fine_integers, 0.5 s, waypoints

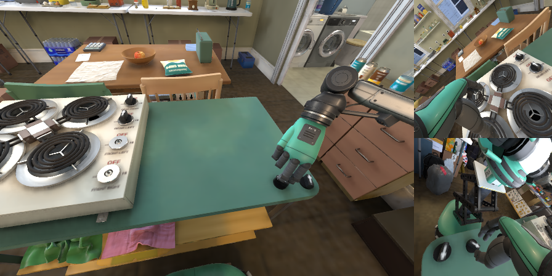R 354 -274 859, 1 0 -100, -70 72 -1, 28, tips 15 25 124, 24 68 125, 6 68 126, -10 40 66, -22 39 59. L 517 379 1024, 0 0 -100, -100 0 0, 96, tips 15 12 123, 21 -106 124, 4 -106 125, -13 -107 122, -28 -104 102. Base. Head -10 33. Camera 193 -16 1193, 67 -14 -73, -17 -99 4
35430,-27380,85889,-11782,29050,-127,2768,1509,2547,12446,2416,6787,12522,601,6844,12576,-1007,3990,6594,-2164,3926,5931,51673,37893,102441,22196,-22211,-45,9600,1504,1202,12307,2109,-10567,12423,399,-10621,12530,-1254,-10691,12154,-2814,-10438,10221,0,0,0,-1735,5757

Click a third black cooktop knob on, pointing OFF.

34967,-26983,82237,-11779,29021,-9,2795,1524,2569,12445,2418,6765,12597,598,6830,12572,-1015,4016,6533,-2149,3898,5936,51673,37995,102392,22193,-22204,-42,9600,1504,1202,12307,2109,-10566,12423,399,-10620,12530,-1254,-10691,12154,-2814,-10438,10222,0,-35,-1,-1731,5750
